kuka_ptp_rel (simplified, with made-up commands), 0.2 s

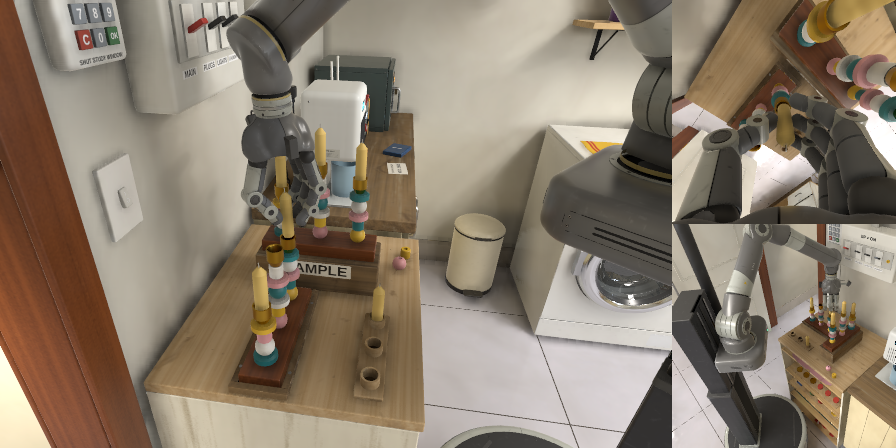R joints -70 46 -42 95 13 65 100, 505 354 225, 0 -8 -100, -18 -98 8, 16, tips 0 -20 175, 30 15 177, 0 19 178, -30 15 177. Torso joints 891. Base. Camera -44 728 564, 65 -59 -48, -66 -75 2

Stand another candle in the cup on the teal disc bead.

PTP_REL {A1 0.17, A2 0.55, A3 0.37, A4 0.22, A5 0.71, A6 -0.90, A7 0.07}
GRIP(0.6)
